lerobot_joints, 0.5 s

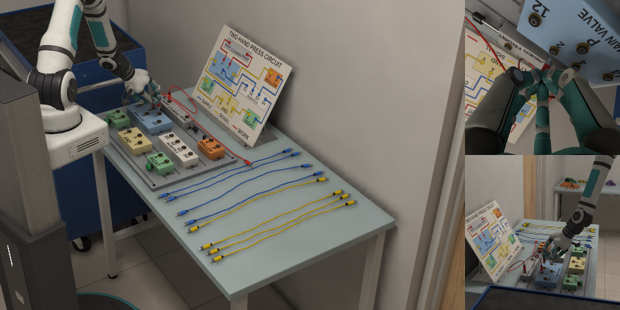R joints -36 43 113 -91 30 63, 590 227 116, 58 -19 -79, 49 86 15, 8, tips 0 -12 147, 10 -3 147, 8 10 148, -6 9 147, -10 -4 147. Torso joints 793. Base. Camera -770 -1561 1346, 58 59 -55, 71 -70 0
{"j1.pos": -35.5, "j2.pos": 43.3, "j3.pos": 112.8, "j4.pos": -91.4, "j5.pos": 29.6, "j6.pos": 63.5, "grip.pos": 5, "thumb_x.pos": 0.0, "thumb_y.pos": -12.4, "thumb_z.pos": 147.5, "index_x.pos": 10.5, "index_y.pos": -3.3, "index_z.pos": 147.2, "middle_x.pos": 7.8, "middle_y.pos": 10.1, "middle_z.pos": 147.8, "ring_x.pos": -5.9, "ring_y.pos": 8.8, "ring_z.pos": 146.9, "little_x.pos": -9.9, "little_y.pos": -3.6, "little_z.pos": 146.8, "t1.pos": 792.9, "forward.pos": 0.0, "left.pos": 0.0, "turn_left.pos": 0.0}

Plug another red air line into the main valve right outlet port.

{"j1.pos": -34.7, "j2.pos": 44.9, "j3.pos": 112.2, "j4.pos": -92.9, "j5.pos": 27.8, "j6.pos": 64.1, "grip.pos": 0, "thumb_x.pos": 0.0, "thumb_y.pos": -10.1, "thumb_z.pos": 146.4, "index_x.pos": 9.8, "index_y.pos": -3.3, "index_z.pos": 147.4, "middle_x.pos": 6.2, "middle_y.pos": 8.7, "middle_z.pos": 146.2, "ring_x.pos": -5.9, "ring_y.pos": -4.2, "ring_z.pos": 140.9, "little_x.pos": -2.9, "little_y.pos": 5.5, "little_z.pos": 141.6, "t1.pos": 792.9, "forward.pos": 0.1, "left.pos": 0.1, "turn_left.pos": 0.0}
